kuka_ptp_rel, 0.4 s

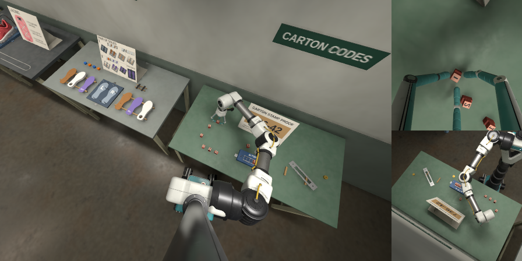R joints 67 21 -75 67 -113 86 52, 600 -44 41, 1 0 -100, -99 14 -1, 36, tips 0 -24 200, 21 12 200, -21 13 200. Torso joints 420. Base. Camera 42 8 1121, 37 10 -93, 24 -97 0

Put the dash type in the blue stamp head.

PTP_REL {A1 -0.58, A2 -0.28, A3 -0.16, A4 -0.86, A5 -0.25, A6 -0.69, A7 0.03}
GRIP(35.7)
